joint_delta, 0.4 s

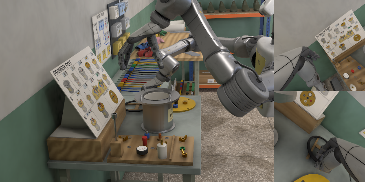R joints 71 60 -68 108 -127 72 -112, 624 -171 19, 0 -1 -100, 100 1 0, 7, tips 16 37 134, 25 60 135, 6 61 135, -11 46 60. L joints 70 84 -20 116 89 -103 48, 553 386 387, 0 0 -100, -100 0 0, 104, tips 9 10 133, 25 -112 135, 6 -113 135, -11 -113 131. Torso joints 604. Base. Camera 365 1463 687, 18 -92 -34, -98 -17 -6

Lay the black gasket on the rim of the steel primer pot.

R529523517520541525490493t500510497i499496499m500495498r500499500 B500500500
